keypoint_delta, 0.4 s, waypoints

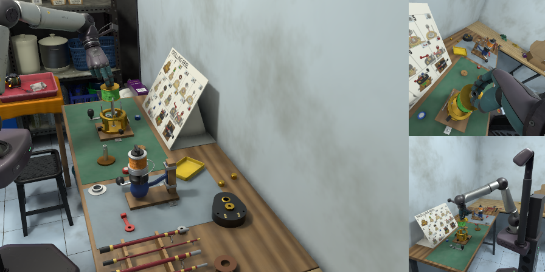R -348 581 1471, 19 98 5, 36 -2 -93, 13, tips 14 32 124, 24 61 126, 6 59 125, -10 43 56, -22 42 51. Base. Camera 794, 1 48 88, 100 -3 0

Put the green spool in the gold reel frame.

R500511501504500488495501512t502516495i499490497m499494497r500500500l501499500 B500500500
